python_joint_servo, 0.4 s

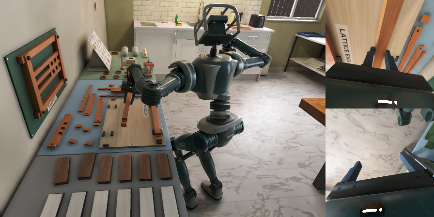R joints 108 99 -76 133 -69 115 -142, 244 -389 186, 0 0 -100, 0 100 0, 110. L joints 82 122 -77 141 86 -87 -13, 224 458 97, 13 18 -97, 52 82 22, 30. Torso joints 252. Base. Camera -793 960 712, 69 -52 -50, -58 -82 5
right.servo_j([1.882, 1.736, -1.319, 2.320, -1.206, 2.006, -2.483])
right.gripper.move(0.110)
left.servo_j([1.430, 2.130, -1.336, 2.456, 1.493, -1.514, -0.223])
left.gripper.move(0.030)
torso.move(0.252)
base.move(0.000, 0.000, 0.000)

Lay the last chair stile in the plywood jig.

right.servo_j([1.877, 1.734, -1.325, 2.314, -1.213, 2.002, -2.489])
left.servo_j([1.429, 2.123, -1.333, 2.455, 1.493, -1.518, -0.218])
left.gripper.move(0.017)
base.move(-0.052, 0.027, 0.081)
